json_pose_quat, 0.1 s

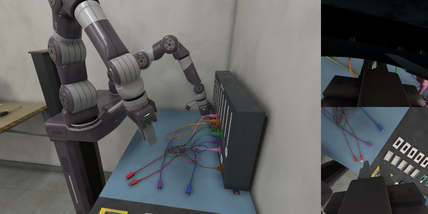R 342 -287 262, 18 17 -97, 68 -73 0, 26. L 571 220 62, 35 0 -94, 1 -100 0, 15. Base. Camera 464 -731 562, -17 90 -40, 98 17 -3
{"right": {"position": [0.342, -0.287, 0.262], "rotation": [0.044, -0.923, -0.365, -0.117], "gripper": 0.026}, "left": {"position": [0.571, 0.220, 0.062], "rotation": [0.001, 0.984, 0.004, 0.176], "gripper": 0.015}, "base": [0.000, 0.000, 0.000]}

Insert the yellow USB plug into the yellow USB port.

{"right": {"rotation": [0.045, -0.923, -0.365, -0.116]}, "left": {"position": [0.578, 0.221, 0.062], "rotation": [0.002, 0.983, 0.004, 0.185], "gripper": 0.000}}
